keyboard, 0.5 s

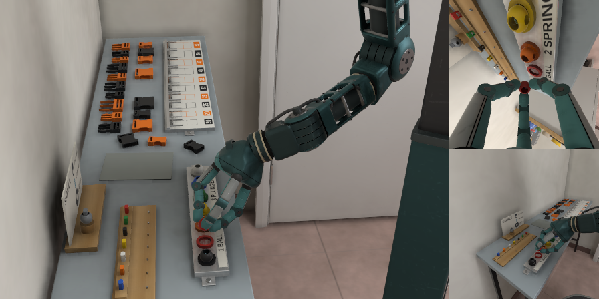R -32 672 880, -52 70 -49, 79 19 -58, 18, tips 0 -16 153, 16 9 153, -15 9 153. Base. Camera 738, 0 51 86, 100 0 0

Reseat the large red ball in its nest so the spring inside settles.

> a2 f3 i12 q10 l11 x15
